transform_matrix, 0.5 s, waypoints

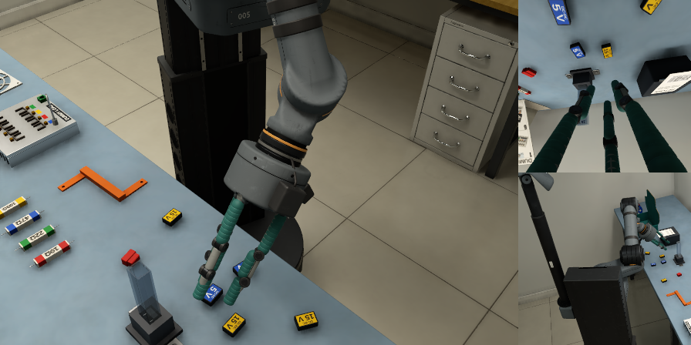R 611 -280 109, 24 -60 -77, 62 70 -35, 40. Base. Camera 1013 -406 705, -66 32 -68, 44 90 0
matrix: -0.747 0.620 0.240 0.611 0.391 0.701 -0.596 -0.280 -0.538 -0.351 -0.766 0.109; gripper: 0.040
base: 0.000 0.000 0.000

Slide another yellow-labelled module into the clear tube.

matrix: -0.825 0.562 0.065 0.631 0.552 0.825 -0.122 -0.278 -0.122 -0.064 -0.990 0.035
